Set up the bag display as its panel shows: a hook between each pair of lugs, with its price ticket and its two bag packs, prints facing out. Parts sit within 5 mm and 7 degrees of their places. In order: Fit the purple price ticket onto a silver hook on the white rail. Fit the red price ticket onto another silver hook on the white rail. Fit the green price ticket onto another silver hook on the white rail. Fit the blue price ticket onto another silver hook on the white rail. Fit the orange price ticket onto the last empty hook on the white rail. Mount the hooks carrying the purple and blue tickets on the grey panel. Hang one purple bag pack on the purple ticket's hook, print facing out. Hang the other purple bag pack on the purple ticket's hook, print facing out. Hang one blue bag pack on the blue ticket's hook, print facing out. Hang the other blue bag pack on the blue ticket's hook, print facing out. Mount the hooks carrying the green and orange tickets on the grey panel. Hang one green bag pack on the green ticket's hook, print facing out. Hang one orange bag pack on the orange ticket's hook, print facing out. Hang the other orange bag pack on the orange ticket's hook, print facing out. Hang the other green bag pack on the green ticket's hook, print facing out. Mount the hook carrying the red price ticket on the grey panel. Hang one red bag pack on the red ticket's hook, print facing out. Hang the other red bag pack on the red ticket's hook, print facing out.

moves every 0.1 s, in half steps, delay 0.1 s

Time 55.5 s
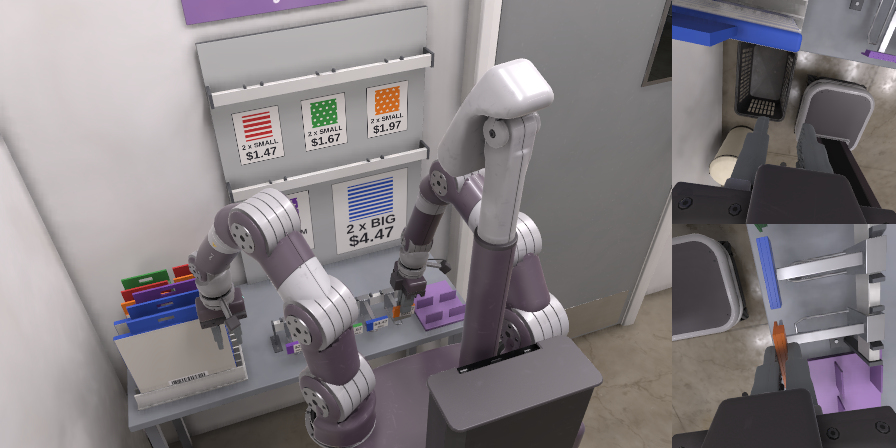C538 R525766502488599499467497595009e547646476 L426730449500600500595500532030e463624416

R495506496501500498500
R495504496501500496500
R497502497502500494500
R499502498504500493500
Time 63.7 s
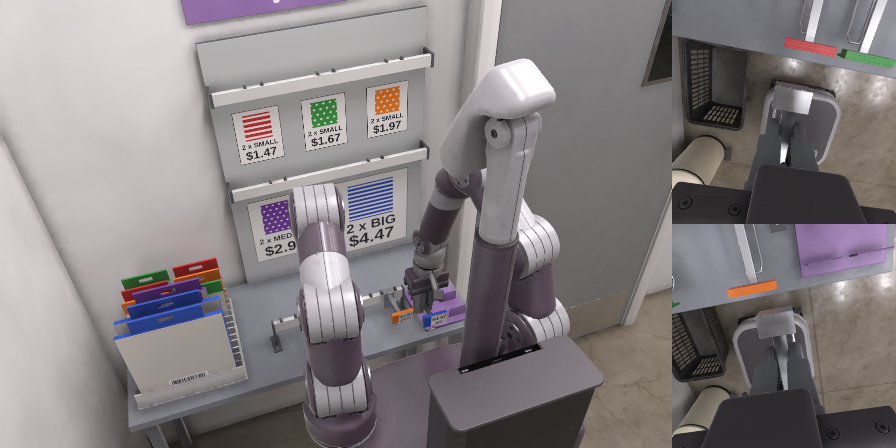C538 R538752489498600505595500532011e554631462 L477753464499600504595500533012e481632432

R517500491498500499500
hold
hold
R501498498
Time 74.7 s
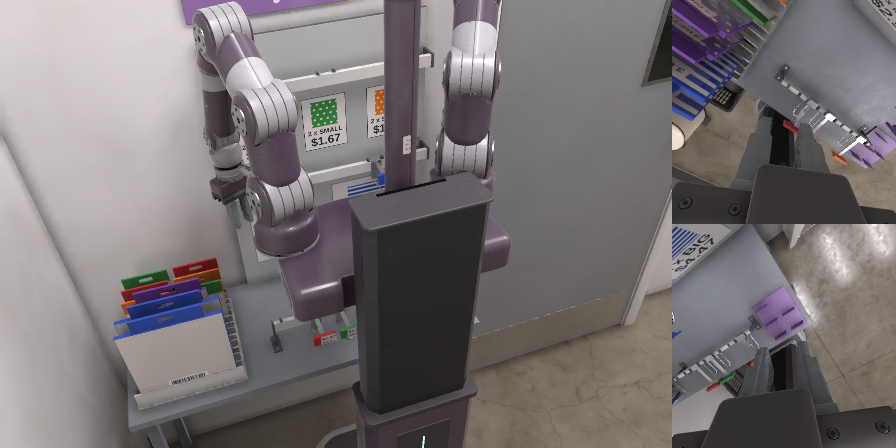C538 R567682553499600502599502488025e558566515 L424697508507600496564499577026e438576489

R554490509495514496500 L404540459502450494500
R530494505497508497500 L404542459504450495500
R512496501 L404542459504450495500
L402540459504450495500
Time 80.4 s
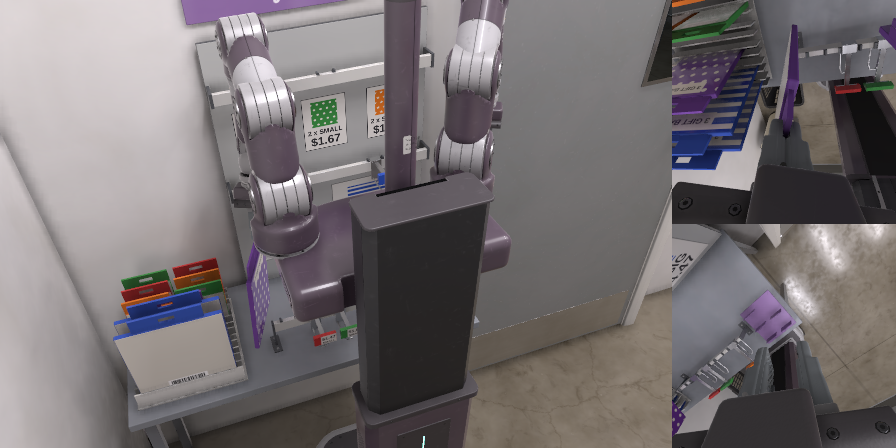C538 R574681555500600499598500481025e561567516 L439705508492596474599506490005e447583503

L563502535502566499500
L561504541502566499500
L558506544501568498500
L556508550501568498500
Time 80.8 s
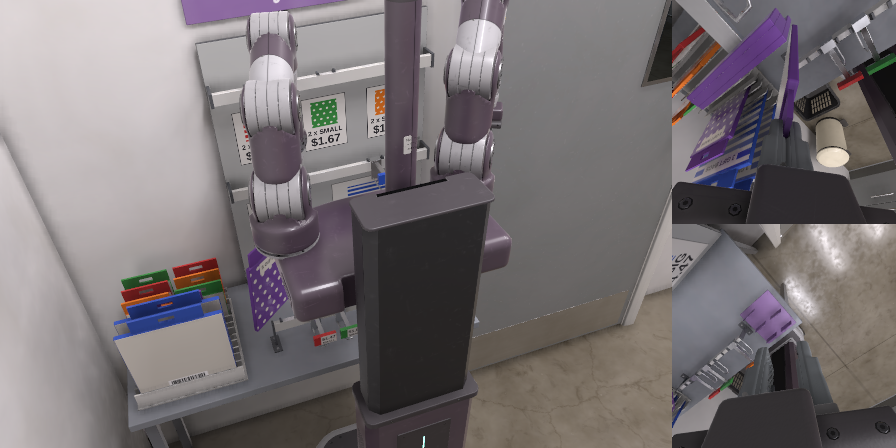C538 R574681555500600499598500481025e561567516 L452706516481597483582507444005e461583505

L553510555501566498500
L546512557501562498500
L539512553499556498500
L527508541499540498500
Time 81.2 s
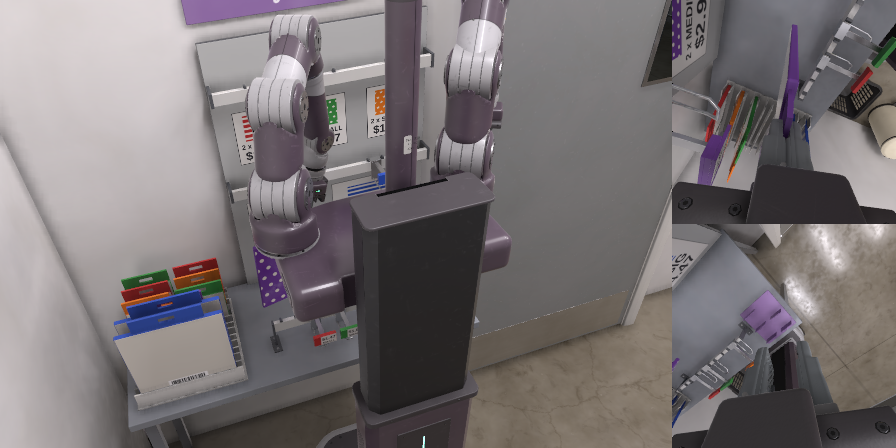C538 R574681555500600499598500481025e561567516 L464708528476597494543505410005e473587509

L517504526500526500500
hold
L499500502
L498498499
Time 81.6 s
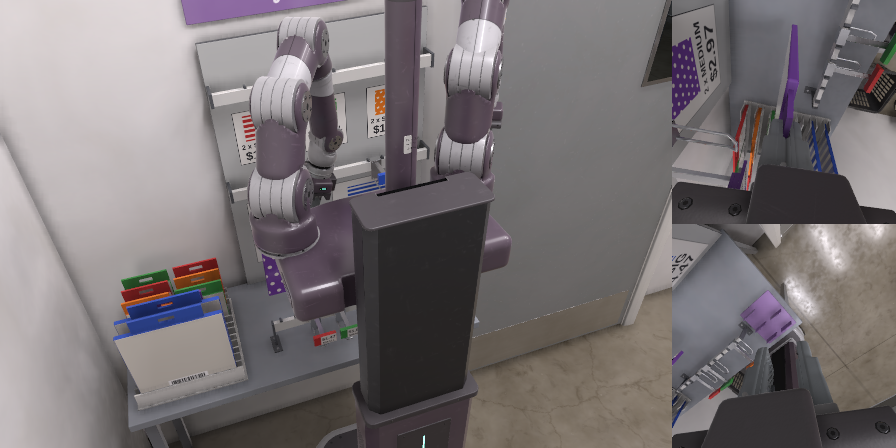C538 R574681555500600499598500481025e561567516 L466709532475597496533505406005e475588510

L499498498500500500500
hold
L498498499
L495498509
L490500520
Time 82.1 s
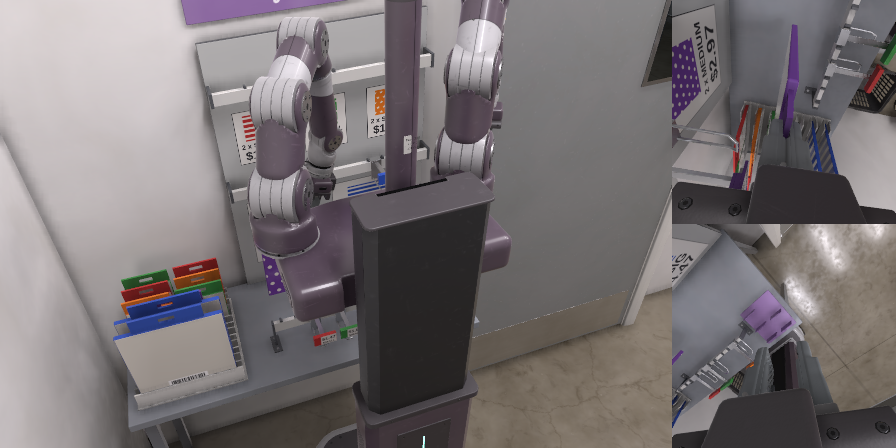C538 R574681555500600499598500481025e561567516 L466709533475597496533505406005e475588511

L485502531
L481500542499500498500
L481502544
L481504544
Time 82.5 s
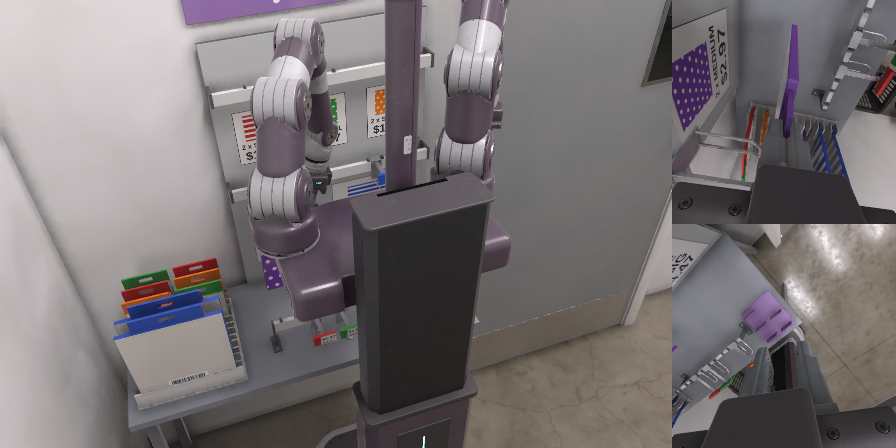C538 R574681555500600499598500481025e561567516 L463710541476597495533503406005e472591515

L483504543
L484502539
L485500537
L485500535
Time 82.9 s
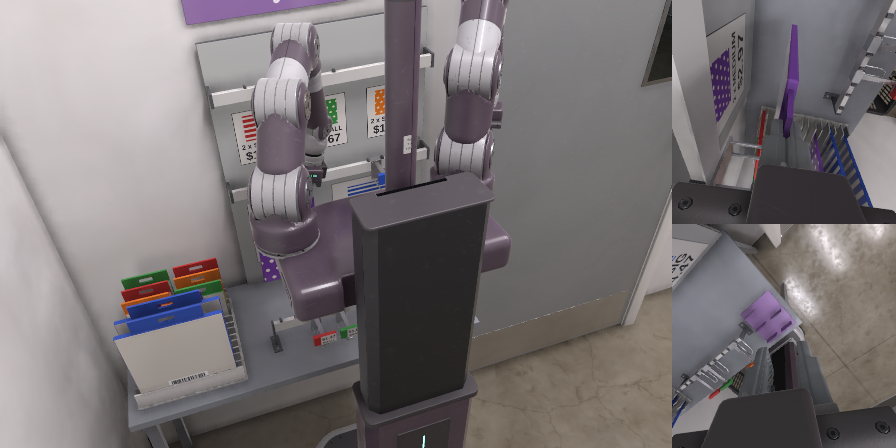C538 R574681555500600499598500481025e561567516 L460711549476597495532503405005e470593519

L491504524
L495506511
L498504501
hold
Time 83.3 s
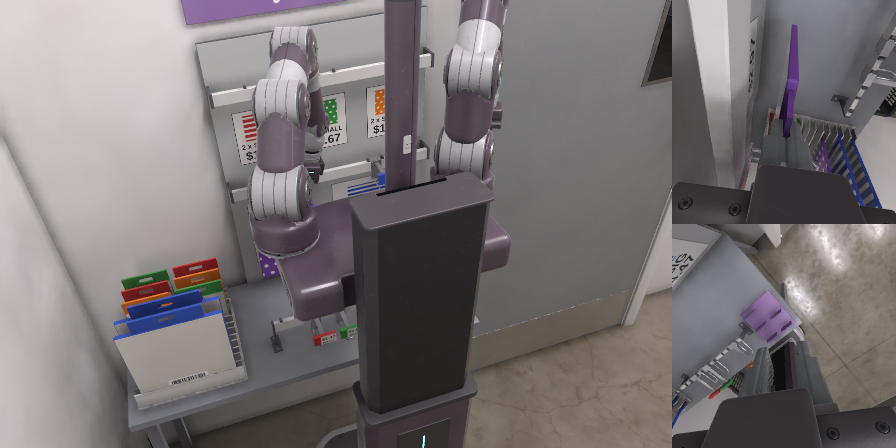C538 R574681555500600499598500481025e561567516 L459712554476597495533503406005e469596522

hold
hold
hold
L497500497
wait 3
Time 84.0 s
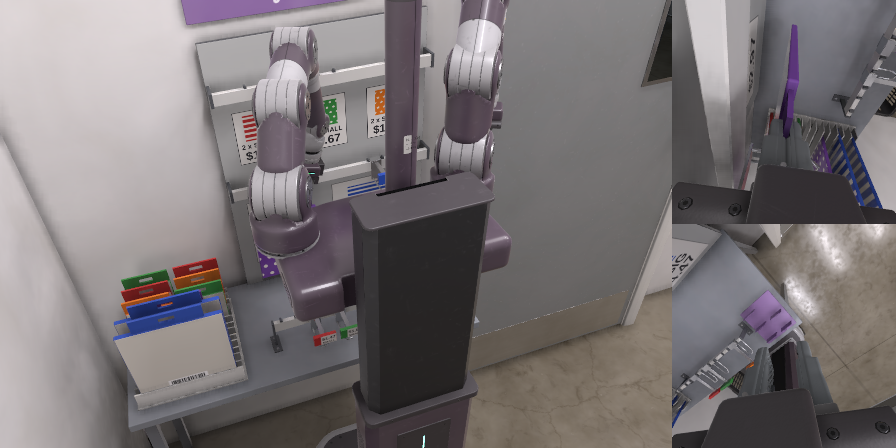C538 R574681555500600499598500481025e561567516 L458712554476597495532504405005e469596522

L497500497500500500510
L497500497500500500505
hold
hold
L503492497
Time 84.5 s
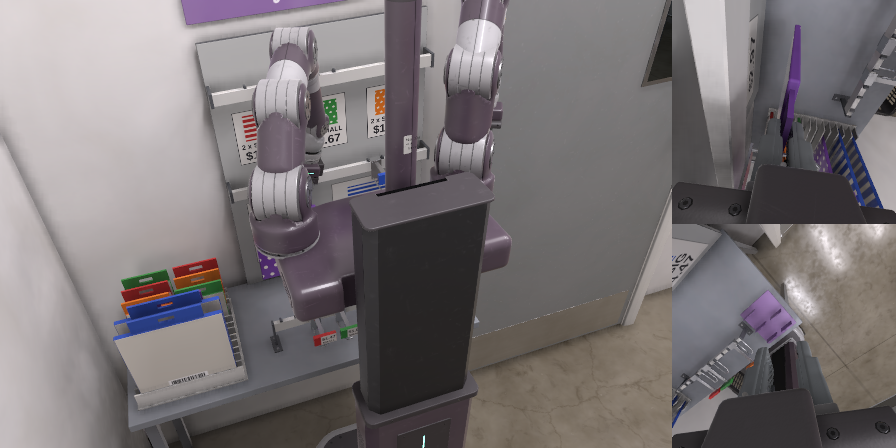C538 R574681555500600499598500481025e561567516 L458712554476597495532503405009e469596522

L507480498
L511468497
L514462494
L519470478
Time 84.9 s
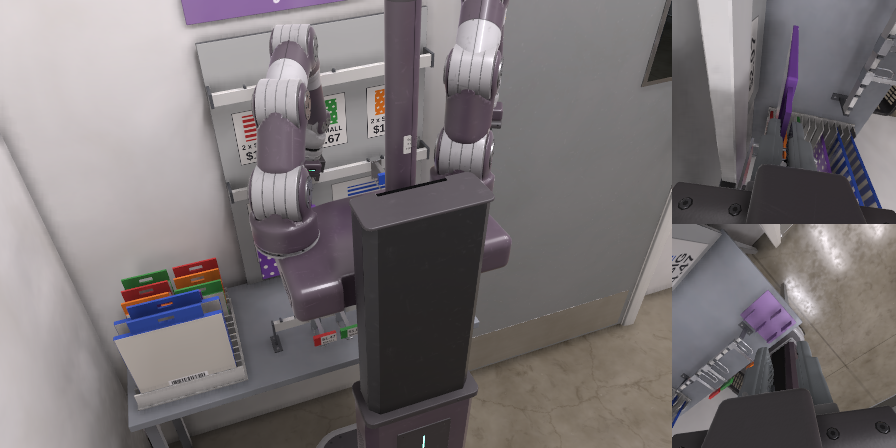C538 R574681555500600499598500481025e561567516 L459709554476597495532504405009e469594520

L521482458
L525492435
L532496413
L535496402
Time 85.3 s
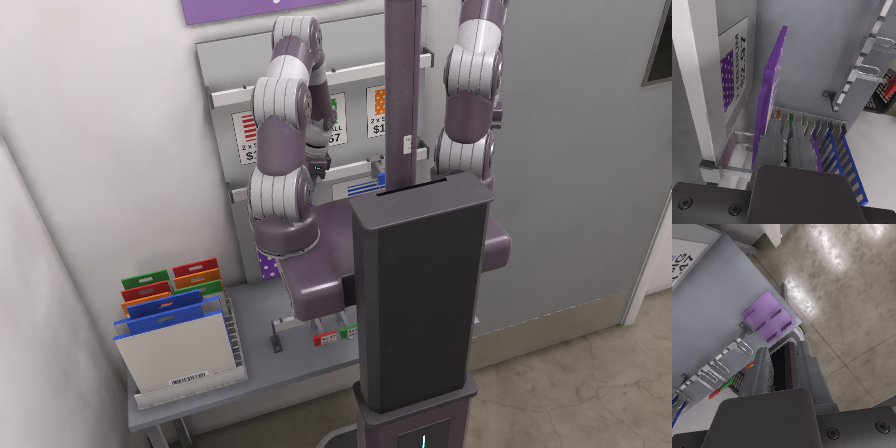C538 R574681555500600499598500481025e561567516 L464705546476597496532504405009e472588515

L536496400
L526496410499494498517
L512498424499486498500
L490502441497476497500
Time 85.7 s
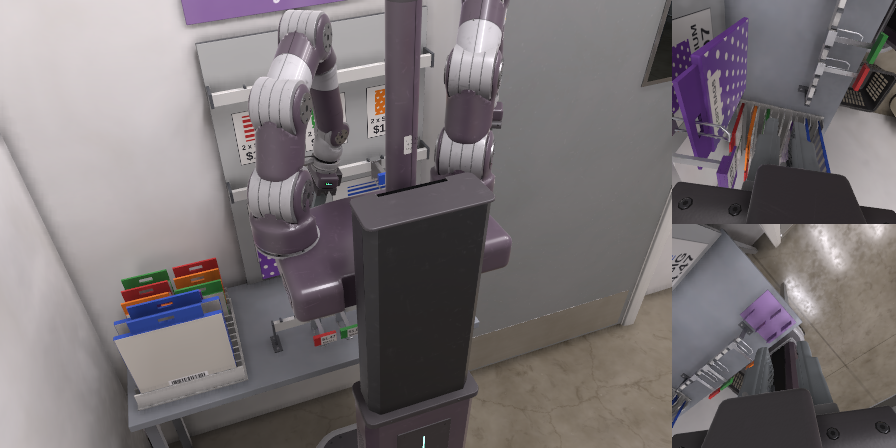C538 R574681555500600499598500481025e561567516 L471704525476597495535504406026e477583503

L468506453497464497500
L447508460497450497500
L432508463499438498500
L423510463499432498500
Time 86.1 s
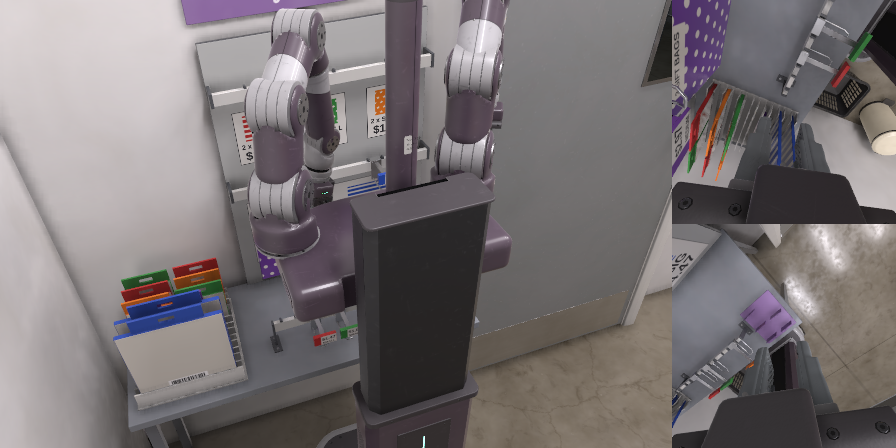C538 R574681555500600499598500481025e561567516 L465705517480597489556502417026e472582503

L421510464499430496500
L421510464499430496500
L421510464501428498500
L420512466500428500500
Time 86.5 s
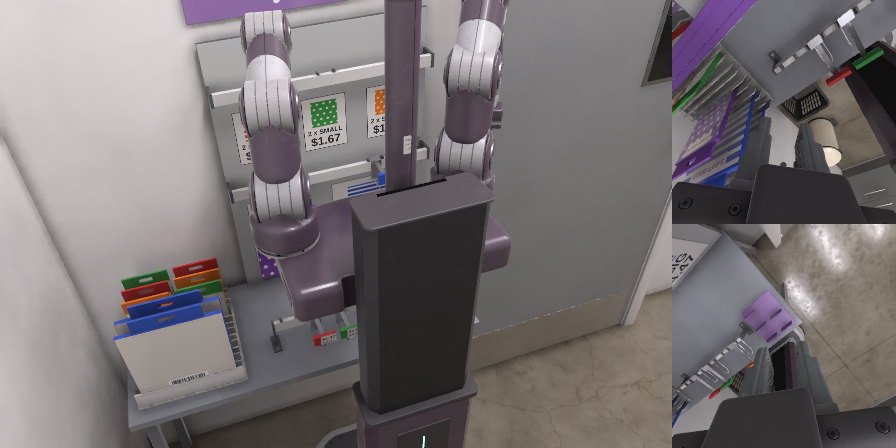C538 R574681555500600499598500481025e561567516 L447707509493598480592498461026e452584504

L420512466500430500500
L421514464501430498500
L421514462502430499500
L419514462502430501500
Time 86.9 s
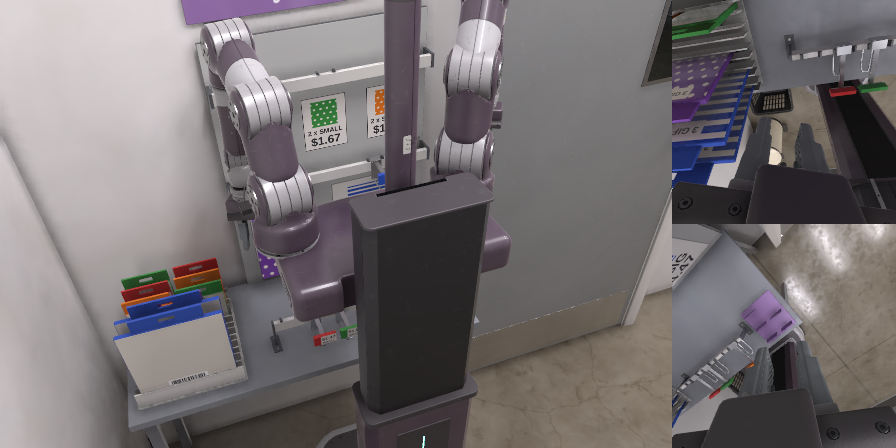C538 R574681555500600499598500481025e561567516 L431710502506598480599496512026e433587500

L419512462500430500500
L419512462500430500500
L419514464501430502500
L419514464501430502500
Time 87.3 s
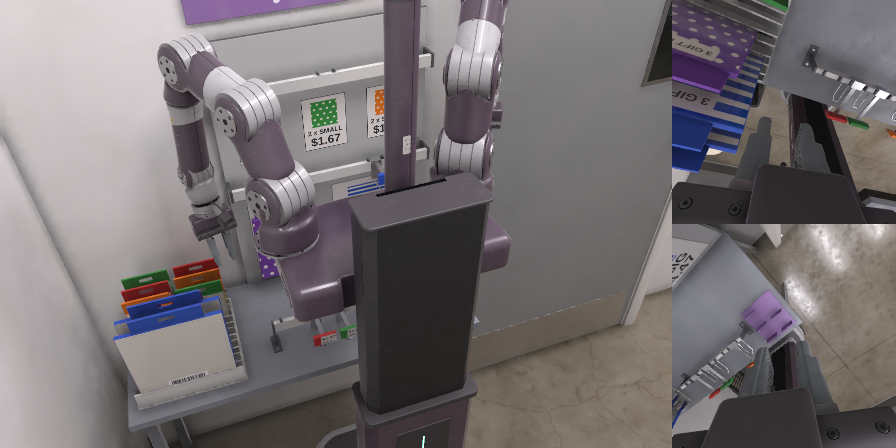C538 R574681555500600499598500481025e561567516 L416713496515598485584495554026e421589493

L417512463502428501500
L418512461502428501500
L418512461501430502500
L416512461503430503500
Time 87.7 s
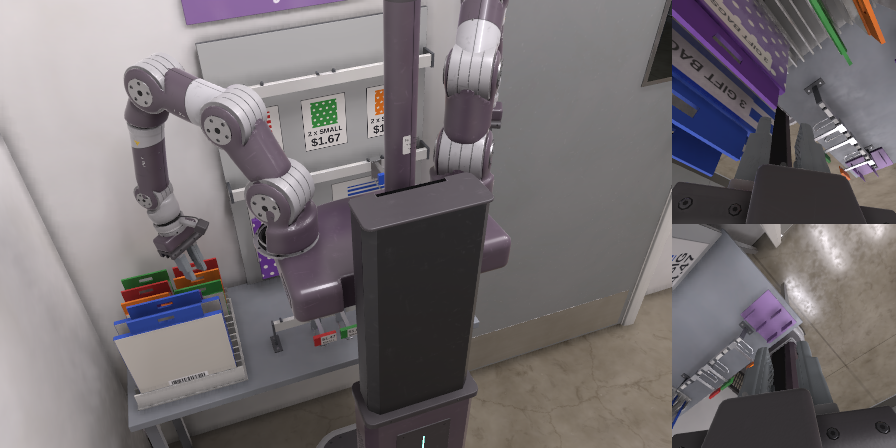C538 R574681555500600499598500481025e561567516 L399716489521598496546494588026e409594482

L418510461503430503500
L419510462501432502500
L425510463501436502500
L438508469501448502500
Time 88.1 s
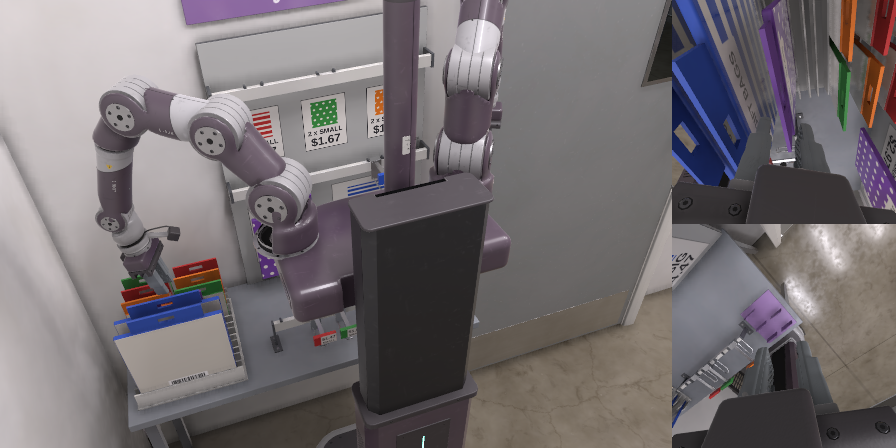C538 R574681554500600499598500481025e561567516 L382719481519598508497492600026e400600471

L458504479501464502500
L476502489501482504500
L491500495499492502500
hold
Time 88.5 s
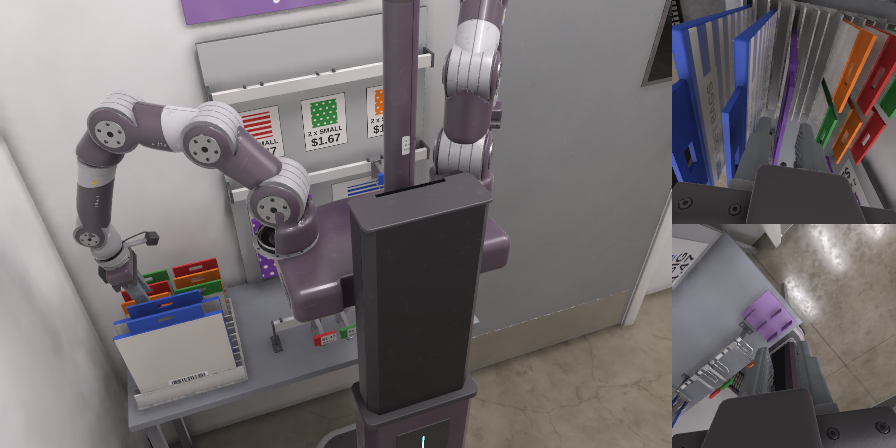C538 R574681554500600499598500481025e561567516 L372720476514598514469491595026e397603465

hold
hold
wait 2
L506498502
hold
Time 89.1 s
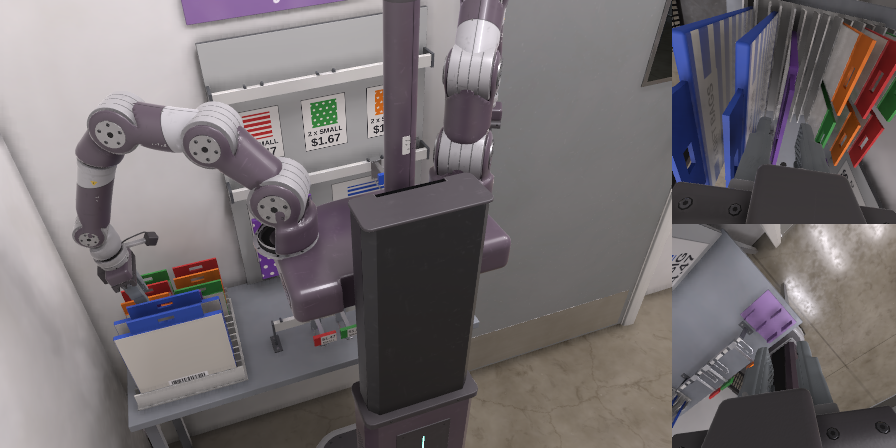C538 R574681554500600499598500481025e561567516 L372720476515598514469491595026e397603465

hold
hold
L502508501
L501522502501502502500
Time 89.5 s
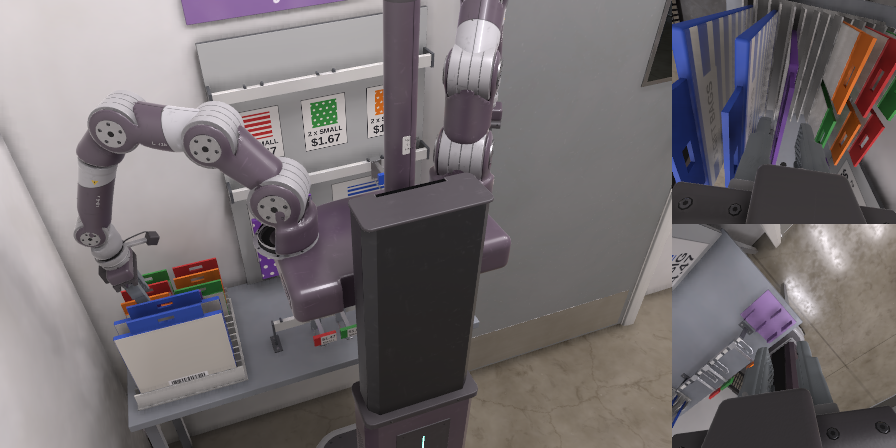C538 R574681555500600499598500481025e561567516 L372720477515598514469491595026e397603466

L501536504
L501542504
L499538504
L501528502500500500474
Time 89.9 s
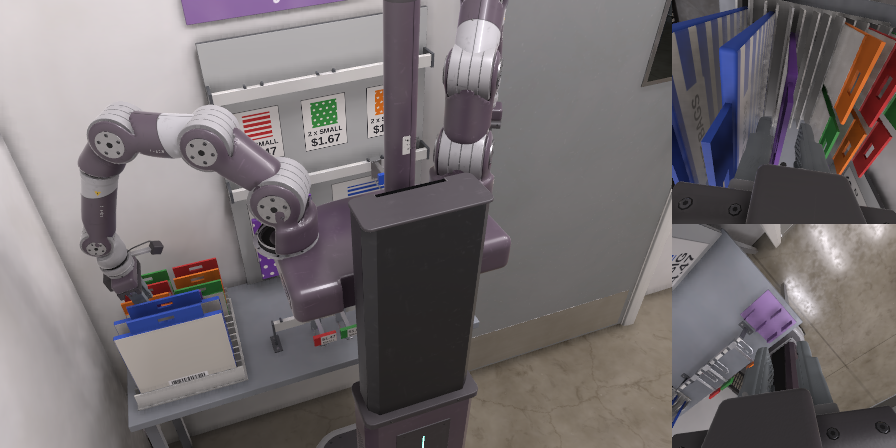C538 R574681555500600499598500481025e561567516 L372729478514598514470491595026e394610467

hold
L502502499
hold
hold
L502486499
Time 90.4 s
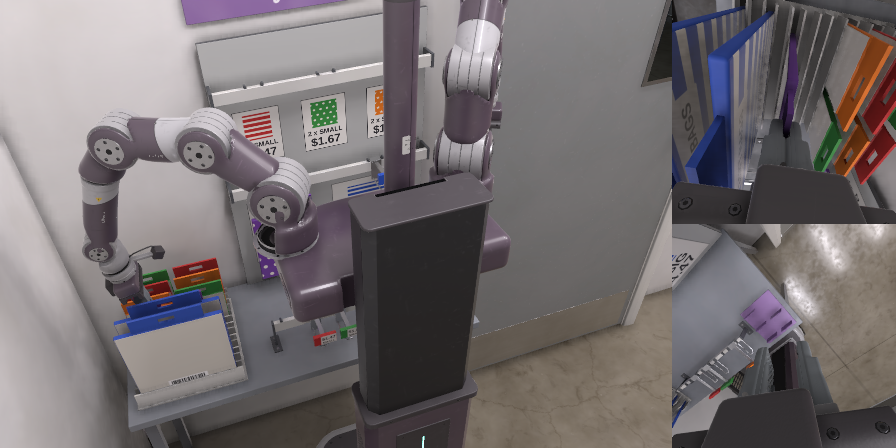C538 R574681555500600499598500481025e561567516 L372731478514598514469491595004e393612467

L503472497
L504450495500500500500
L504436493
L509436498500502500500
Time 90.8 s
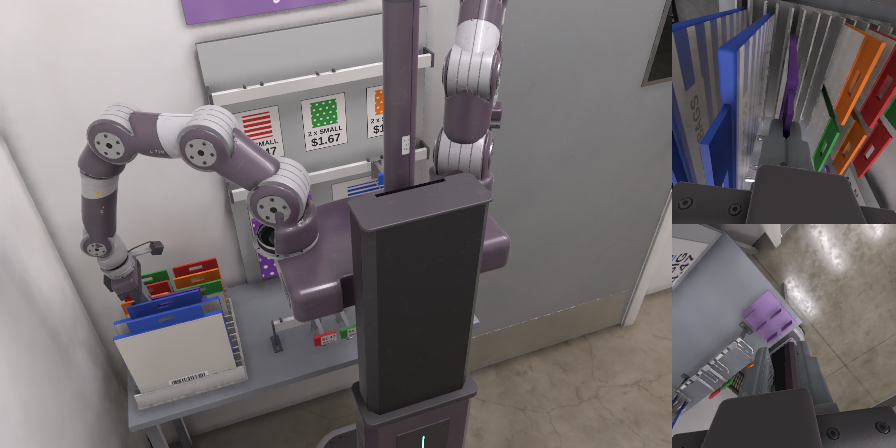C538 R574681555500600499598500481025e561567516 L372724477514598514470491595005e397604466

L515446505500508500500
L530458519501522498500
L546464534501534496500
L563470548501548496500
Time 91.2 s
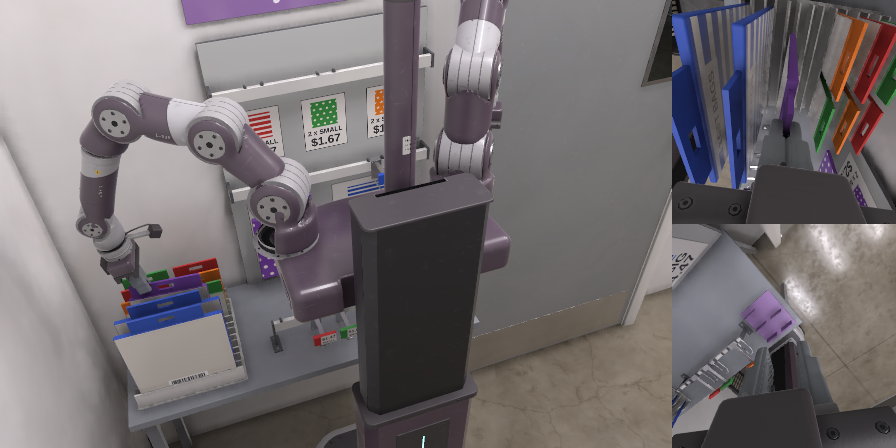C538 R574681554500600499598500481025e561567516 L375715479515598513477491597005e401598467

L577474556501560496500
L586478556499566496500
L585482552499568498500
L583484545499568498500
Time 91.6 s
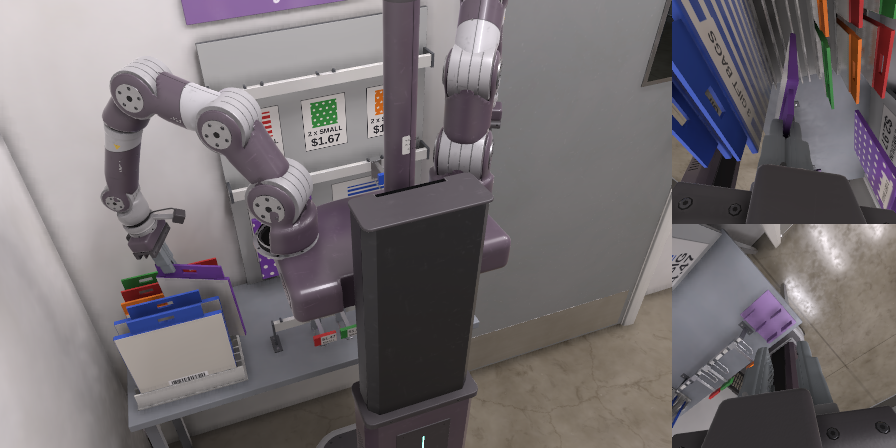C538 R574681555500600499598500481025e561567516 L390709489521598505517491598005e408591477

L581486536499566498500
L579486529498568499500
L576486526498568501500
L575488522498566501500
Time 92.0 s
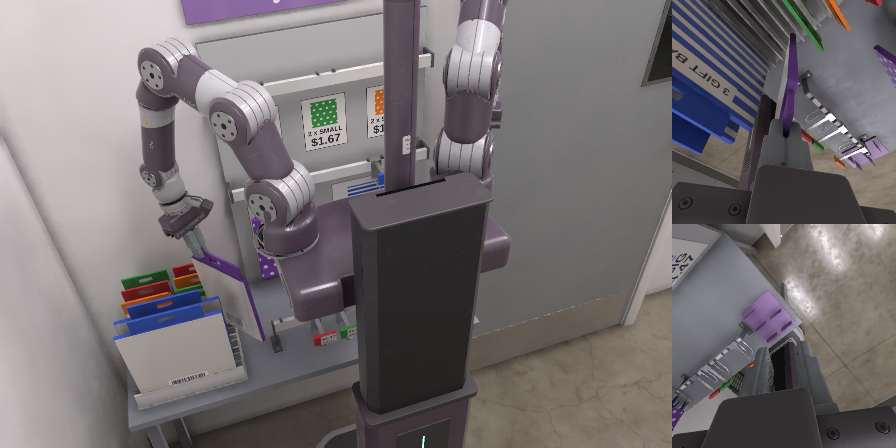C538 R574681555500600499598500481025e561567516 L409706498519598491566494575005e422585489

L573490521499568502500
L572492519499568502500
L569492520499566502500
L567494522499566502500
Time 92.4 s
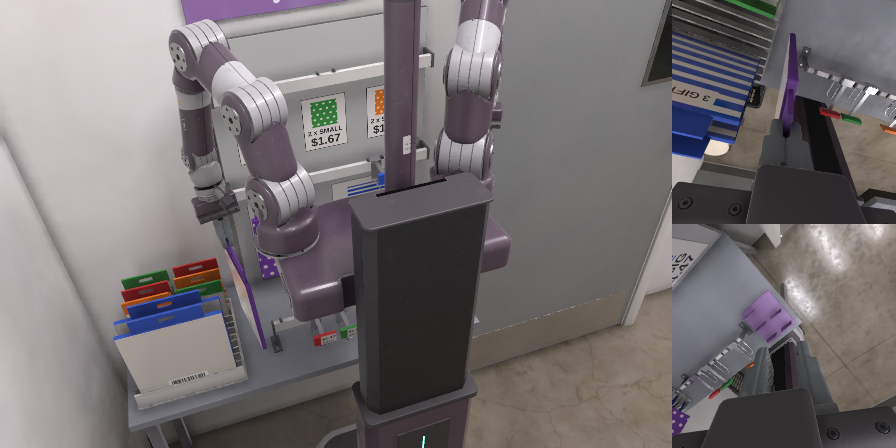C538 R574681555500600499598500481025e561567516 L424704502510598483594497535005e435582495

L569496522500568500500
L568498524500568500500
L566498530502568501500
L565500534502566501500
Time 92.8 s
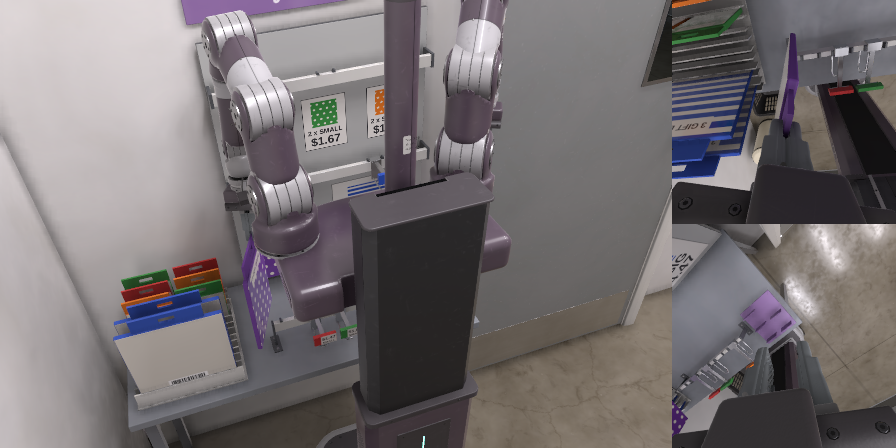C538 R574681555500600499598500481025e561567516 L438704507498598480599499486005e448581500

L564504538500568500500
L562506543501568498500
L561508547501568498500
L560512553502566499500
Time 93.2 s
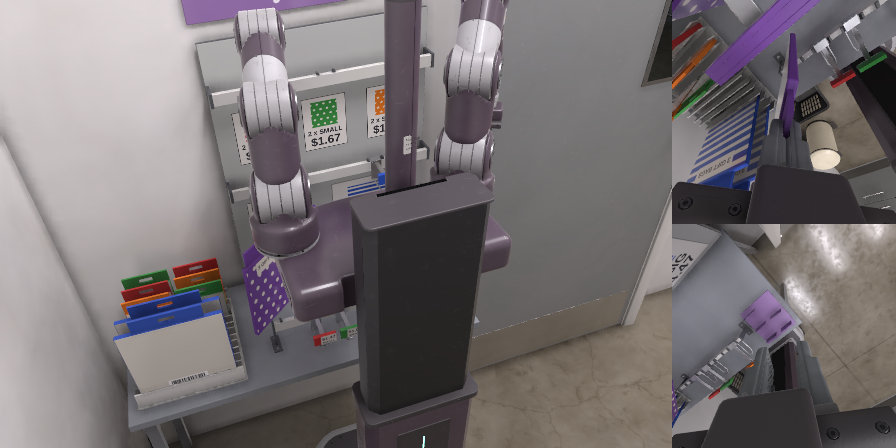C538 R574681555500600499598500481025e561567516 L451704515489598484580499440005e461582504

L556514556502566499500
L552514557503562497500
L545514553503554497500
L534512541501540498500
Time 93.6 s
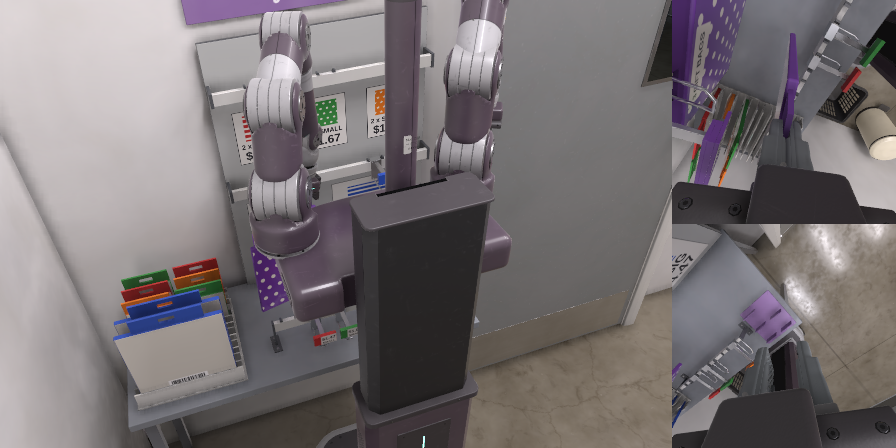C538 R574681555500600499598500481025e561567516 L461707525484598490550499413005e468585508

L519508527501526498500
L507502510
hold
L499498498502500501500
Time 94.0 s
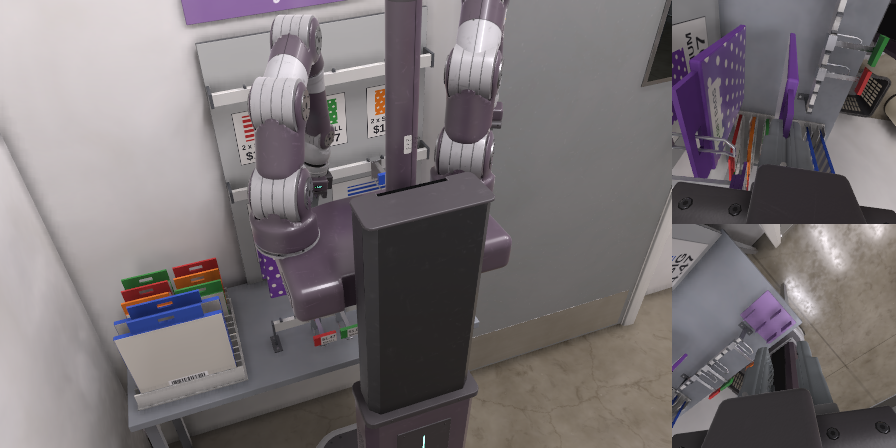C538 R574681555500600499598500481025e561567516 L467709532484598494530499405005e471587511

hold
hold
hold
hold
hold
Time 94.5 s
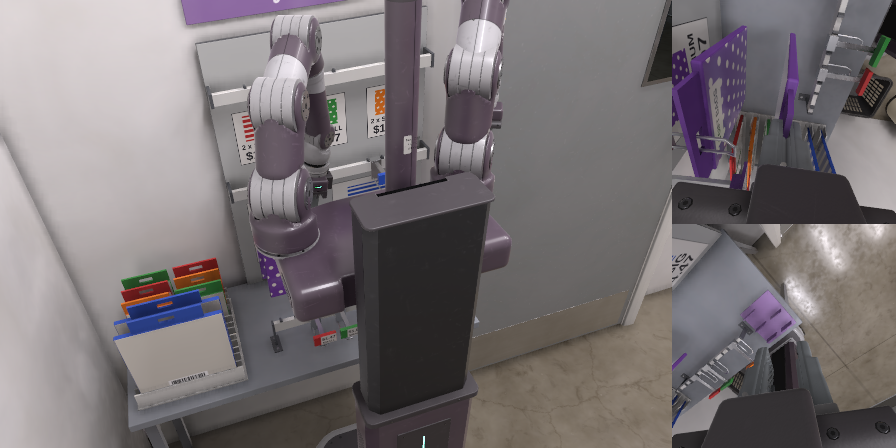C538 R574681555500600499598500481025e561567516 L467709532483598495530500405005e472587511

L495500496
hold
hold
hold
L495498509
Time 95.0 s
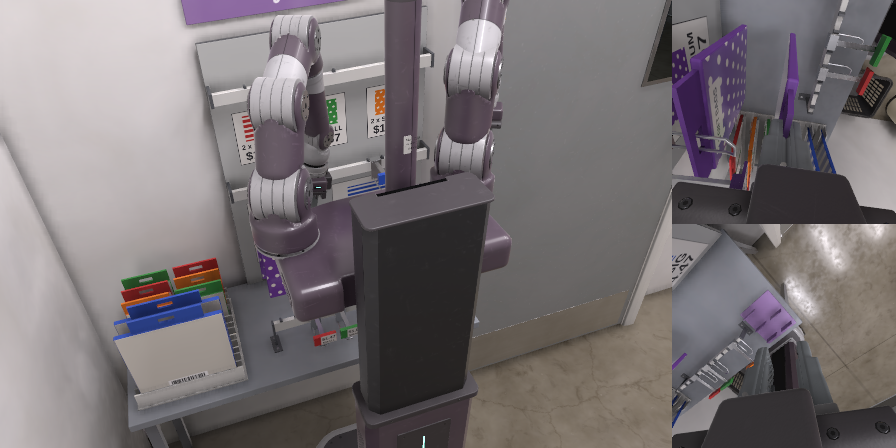C538 R574681555500600499598500481025e561567516 L466709532483598495530500405005e471587511

L492498521498500499500
L488500534
L483500543
L483502545500502500500
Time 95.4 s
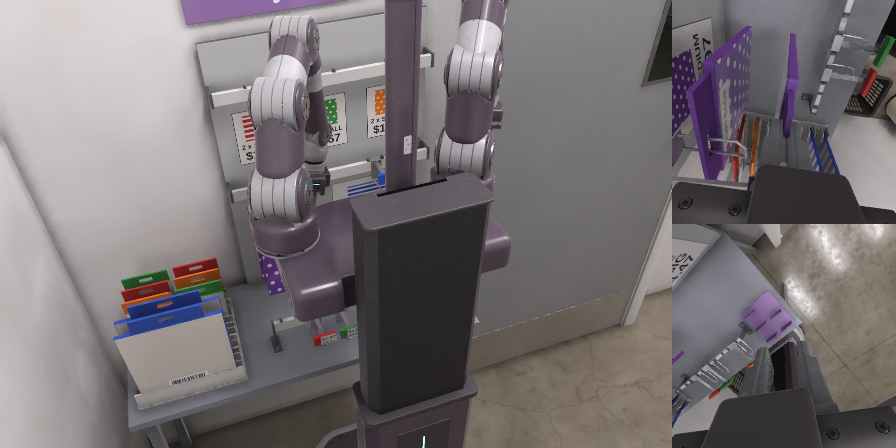C538 R574681555500600499598500481025e561567516 L465709536484598493530499405005e470588513

L483504543
L484504541500500500500
L486504533
L490506520
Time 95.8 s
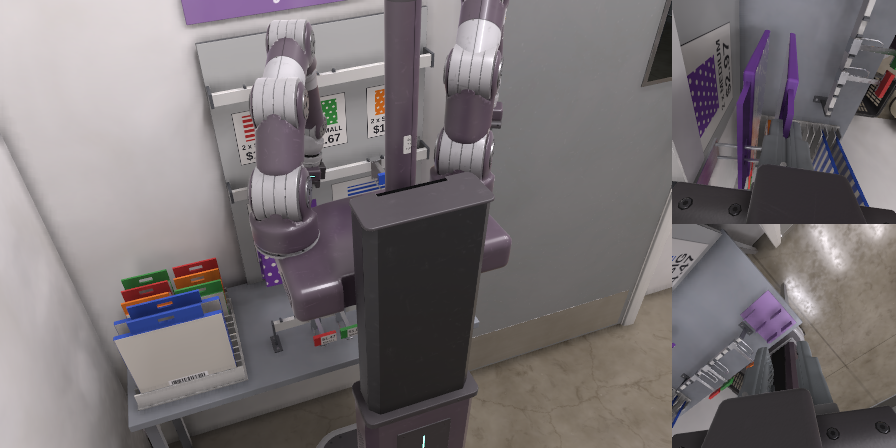C538 R574681555500600499598500481025e561567516 L461710547484598493530498405005e467593519

L495508509
L498506501
hold
hold
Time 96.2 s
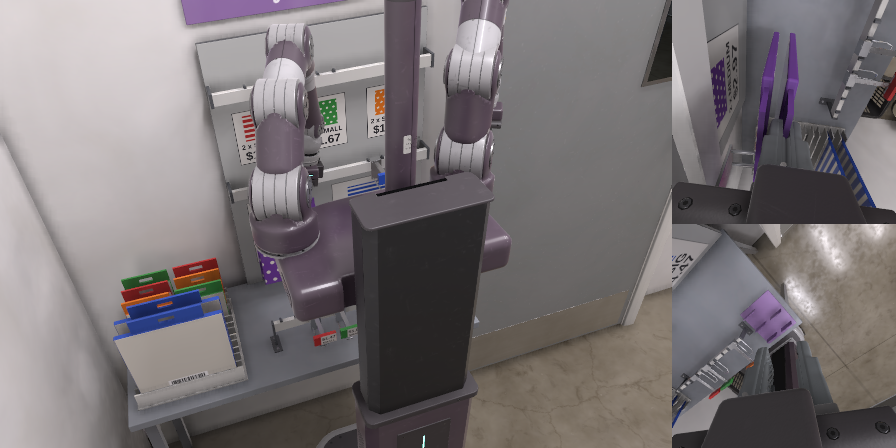C538 R574681555500600499598500481025e561567516 L460712549484598493530498405005e467594520

hold
L499498498500500500510
L499498498500500500505
hold
hold
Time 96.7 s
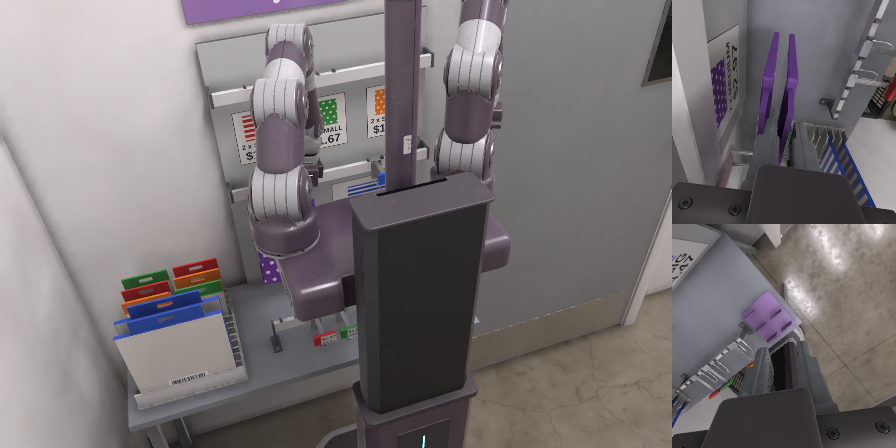C538 R574681555500600499598500481025e561567516 L460712549484598493530498405009e467594520

L501494498
L501484498
L499476498
L498472499
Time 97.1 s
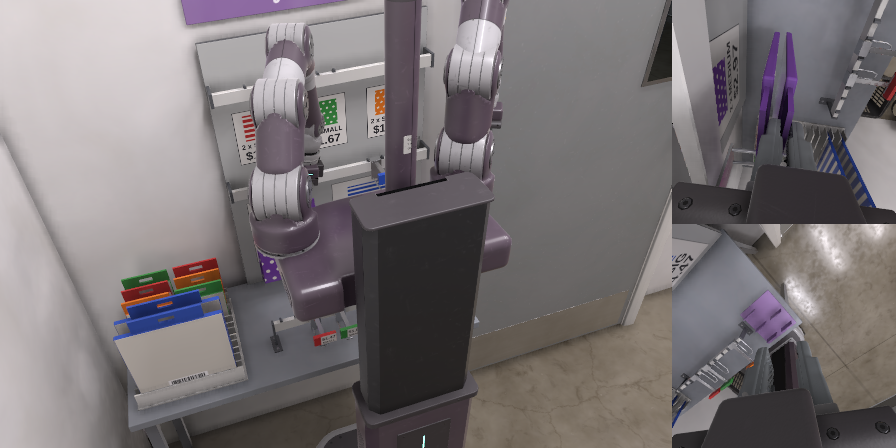C538 R574681555500600499598500481025e561567516 L460711549484598493530498405009e467593520

L494478505502498501500
L492486512502496501500
L493494510502496501528
L496498505
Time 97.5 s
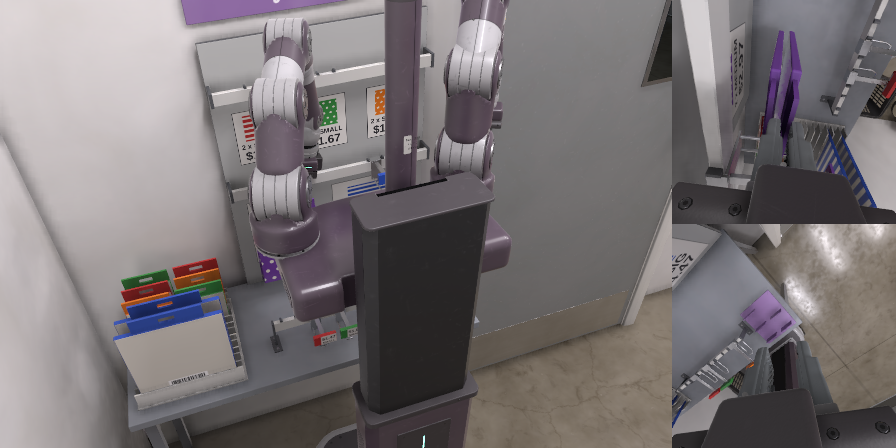C538 R574681555500600499598500481025e561567516 L460706551484598494532499405009e466591518

hold
hold
L499504496
L499514496
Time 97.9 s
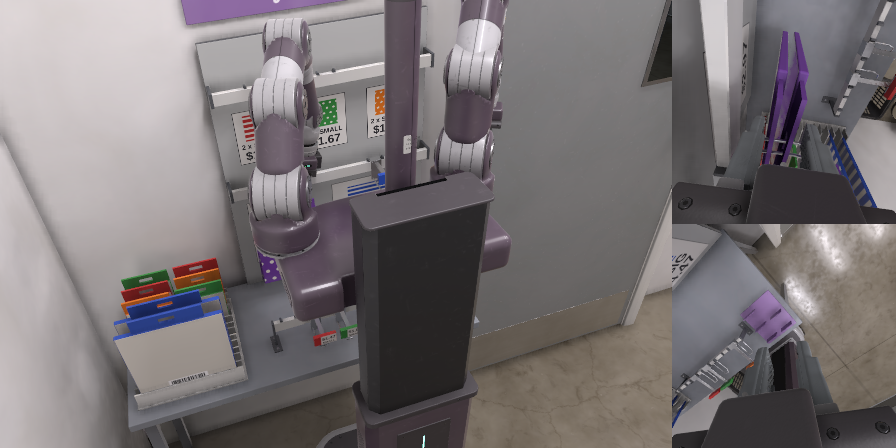C538 R574681555500600499598500481025e561567516 L459706552484598494532499405037e466591518

L499520498
L498524499
L498518499500498500479
L498508499
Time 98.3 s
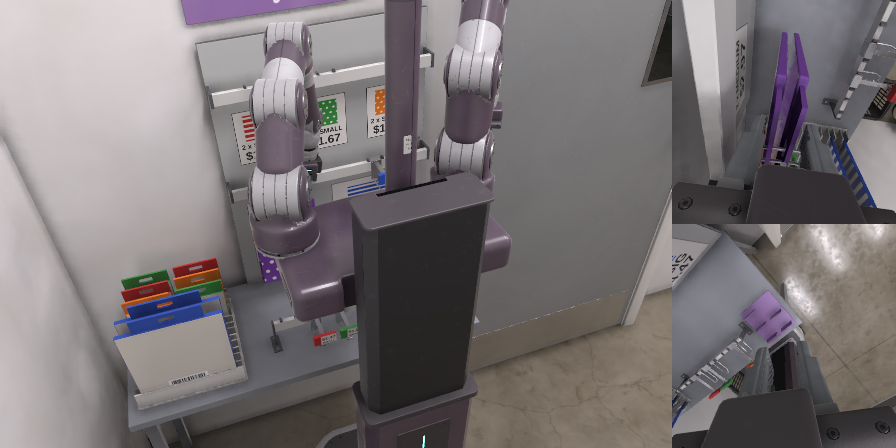C538 R574681555500600499598500481025e561567516 L459711552484598494532499405037e466594520

hold
hold
L502490499500500500512
L506480500
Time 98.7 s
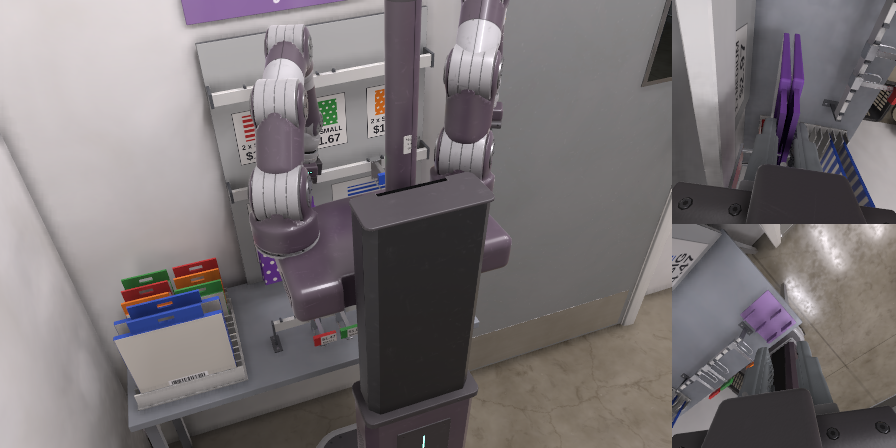C538 R574681555500600499598500481025e561567516 L459712552484598494533499406016e466595521

L511470499
L515464492
L519468478
L521482458
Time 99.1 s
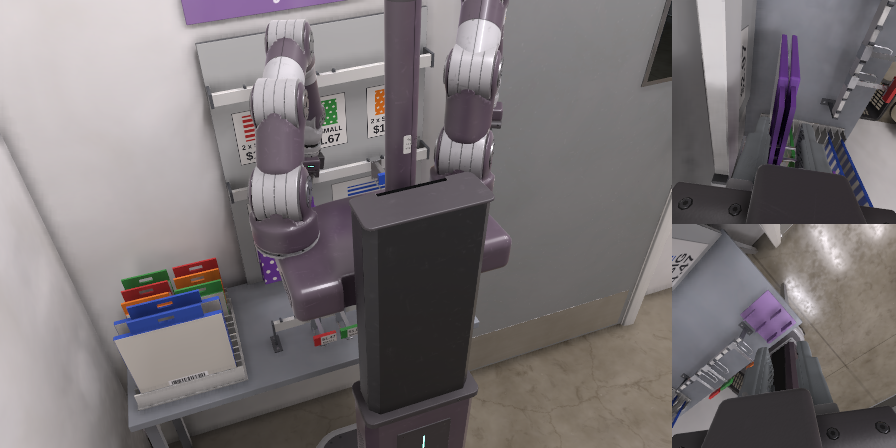C538 R574681555500600499598500481025e561567516 L462706552484598494533499406028e468591518

L525492436
L531496415
L534496406
L534494404
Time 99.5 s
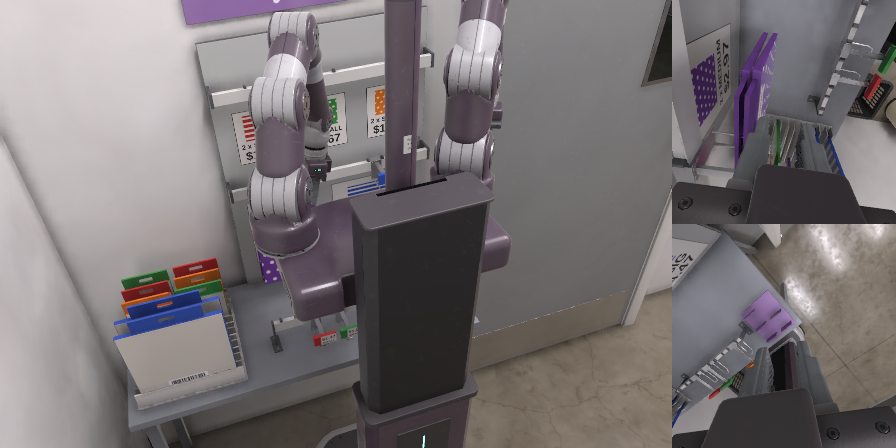C538 R574681555500600499598500481025e561567516 L467704540483598494533500406028e471585511

L523496413500494500497
L504498430499486498497
L480498448499472498500
L458498458497460497500
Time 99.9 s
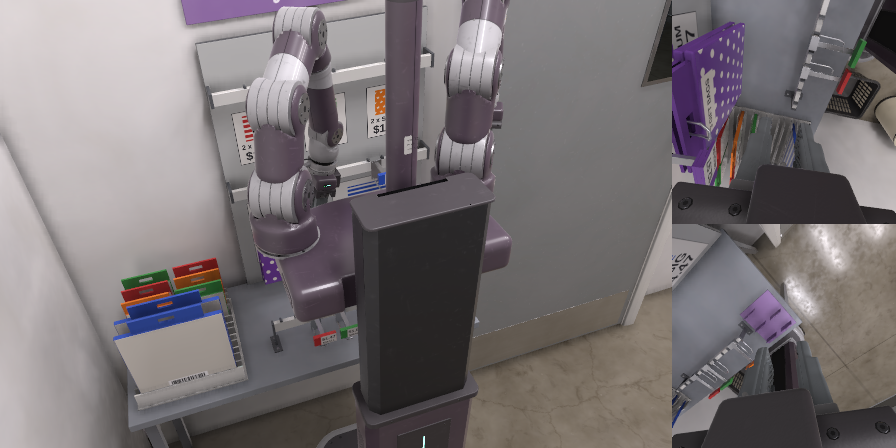C538 R574681555500600499598500481025e561567516 L471703521484598493539500408025e473581502

L438500463497448497500
L425500465497438497500
L417500463499430498500
L416500465498430499500e427498499
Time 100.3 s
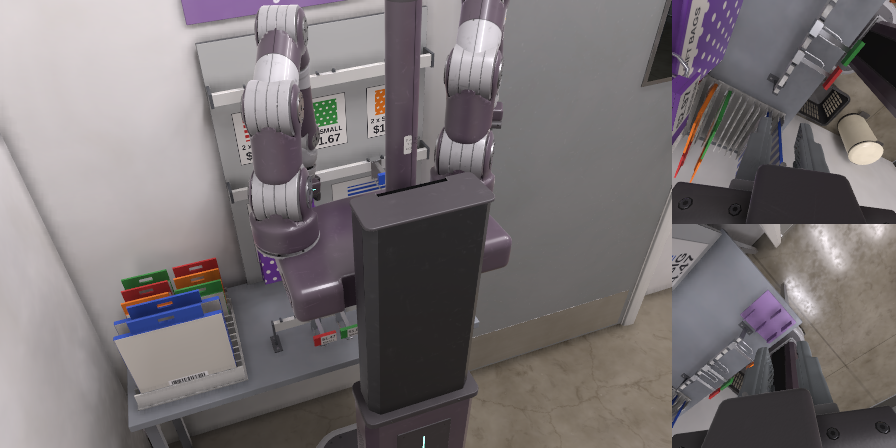C538 R574681555500600499598500481025e561567516 L460703515490599487568497426025e464580502

Re499500498 L416500465498430499500
L417502463499430498500
L418504461501430498500
L416502459500428500500
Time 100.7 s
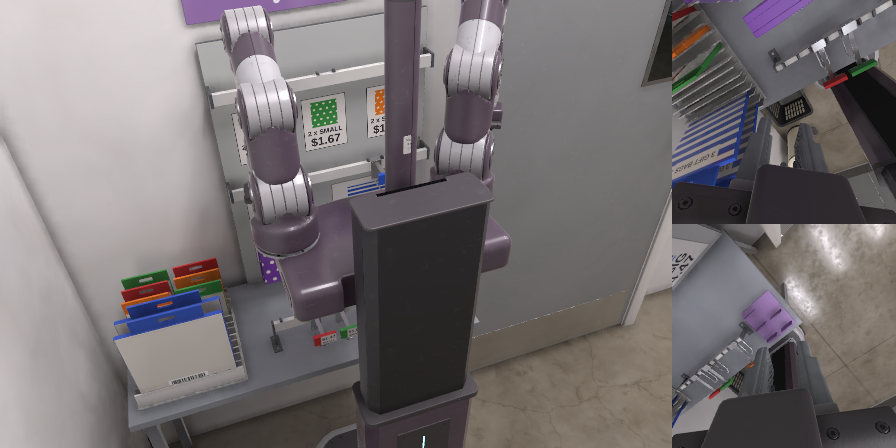C538 R574681555500600499598500481025e561567516 L441703507502599484597494475025e444580498

L419504457500430500500
L419504455502430501500
L420504454504430501500
L422504452503428503500
